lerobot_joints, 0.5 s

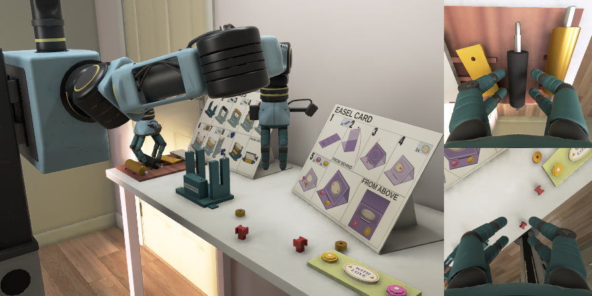R joints -46 109 49 117 -78 86 -6, 412 -309 184, 0 0 -100, -69 -73 0, 33, tips 19 -25 131, 19 25 131, -19 25 131, -19 -25 131. L joints 102 71 -121 108 -92 70 -143, 429 341 43, 0 0 -100, -100 0 0, 38, tips 19 27 132, 19 -27 131, -19 -27 131, -19 27 131. Torso joints 722. Base. Camera -228 -994 479, 57 78 -27, 80 -60 -3
{"right_j1.pos": -46.1, "right_j2.pos": 109.3, "right_j3.pos": 49.4, "right_j4.pos": 117.3, "right_j5.pos": -77.6, "right_j6.pos": 85.6, "right_j7.pos": -5.5, "right_grip.pos": 30, "right_thumb_x.pos": 18.6, "right_thumb_y.pos": -24.7, "right_thumb_z.pos": 130.9, "right_index_x.pos": 18.6, "right_index_y.pos": 24.8, "right_index_z.pos": 131.1, "right_middle_x.pos": -18.6, "right_middle_y.pos": 24.8, "right_middle_z.pos": 131.1, "right_ring_x.pos": -18.6, "right_ring_y.pos": -24.8, "right_ring_z.pos": 131.1, "left_j1.pos": 102.2, "left_j2.pos": 71.4, "left_j3.pos": -121.3, "left_j4.pos": 108.5, "left_j5.pos": -92.5, "left_j6.pos": 70.1, "left_j7.pos": -143.4, "left_grip.pos": 34, "left_thumb_x.pos": 18.6, "left_thumb_y.pos": 27.3, "left_thumb_z.pos": 131.5, "left_index_x.pos": 18.6, "left_index_y.pos": -27.2, "left_index_z.pos": 131.2, "left_middle_x.pos": -18.6, "left_middle_y.pos": -27.2, "left_middle_z.pos": 131.2, "left_ring_x.pos": -18.6, "left_ring_y.pos": 27.1, "left_ring_z.pos": 131.2, "t1.pos": 721.7, "forward.pos": 0.0, "left.pos": 0.0, "turn_left.pos": 0.0}

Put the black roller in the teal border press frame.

{"right_j1.pos": -46.1, "right_j2.pos": 109.3, "right_j3.pos": 49.4, "right_j4.pos": 117.3, "right_j5.pos": -77.6, "right_j6.pos": 85.6, "right_j7.pos": -5.5, "right_grip.pos": 30, "right_thumb_x.pos": 18.6, "right_thumb_y.pos": -24.9, "right_thumb_z.pos": 131.0, "right_index_x.pos": 18.6, "right_index_y.pos": 25.2, "right_index_z.pos": 131.1, "right_middle_x.pos": -18.6, "right_middle_y.pos": 25.2, "right_middle_z.pos": 131.1, "right_ring_x.pos": -18.6, "right_ring_y.pos": -25.2, "right_ring_z.pos": 131.1, "left_j1.pos": 100.4, "left_j2.pos": 70.6, "left_j3.pos": -121.7, "left_j4.pos": 107.6, "left_j5.pos": -93.4, "left_j6.pos": 68.0, "left_j7.pos": -143.1, "left_grip.pos": 35, "left_thumb_x.pos": 18.6, "left_thumb_y.pos": 28.0, "left_thumb_z.pos": 131.4, "left_index_x.pos": 18.6, "left_index_y.pos": -28.3, "left_index_z.pos": 131.4, "left_middle_x.pos": -18.6, "left_middle_y.pos": -28.3, "left_middle_z.pos": 131.4, "left_ring_x.pos": -18.6, "left_ring_y.pos": 28.0, "left_ring_z.pos": 131.6, "t1.pos": 721.7, "forward.pos": 0.0, "left.pos": 0.0, "turn_left.pos": 0.0}
